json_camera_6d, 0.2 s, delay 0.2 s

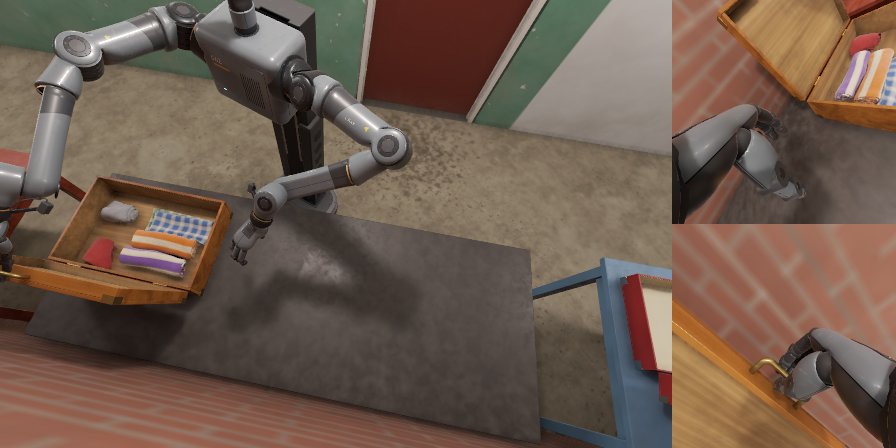R -774 109 731, -28 66 70, -17 68 -71, 8, tips 17 38 124, 25 60 125, 6 63 125, -14 64 121. L -275 68 1010, -5 42 90, 70 -63 33, 78, tips 17 0 124, 28 -94 125, 6 -94 125, -17 -94 121. Base. Camera 1999, 3 -39 -92
{"right": {"position": [-0.774, 0.109, 0.731], "rotation": [0.943, 0.323, 0.078, -0.173, 0.679, -0.714], "gripper": 0.008, "thumb": [0.017, 0.038, 0.124], "index": [0.025, 0.060, 0.125], "middle": [0.006, 0.063, 0.125], "ring": [-0.014, 0.064, 0.121]}, "left": {"position": [-0.275, 0.068, 1.010], "rotation": [-0.708, -0.653, 0.268, 0.704, -0.627, 0.333], "gripper": 0.078, "thumb": [0.017, 0.000, 0.124], "index": [0.028, -0.094, 0.125], "middle": [0.006, -0.094, 0.125], "ring": [-0.017, -0.094, 0.121]}, "base": [0.000, 0.000, 0.000]}

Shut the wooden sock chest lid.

{"right": {"position": [-0.774, 0.109, 0.730], "rotation": [0.943, 0.323, 0.078, -0.174, 0.678, -0.714], "gripper": 0.000, "thumb": [0.020, 0.061, 0.113], "index": [0.024, 0.046, 0.119], "middle": [0.006, 0.056, 0.122], "ring": [-0.014, 0.059, 0.120]}, "left": {"position": [-0.275, 0.067, 1.010], "rotation": [-0.708, -0.653, 0.268, 0.704, -0.627, 0.334], "gripper": 0.078, "thumb": [0.017, 0.001, 0.124], "index": [0.028, -0.094, 0.125], "middle": [0.006, -0.094, 0.125], "ring": [-0.017, -0.094, 0.121]}, "base": [0.000, 0.000, 0.000]}
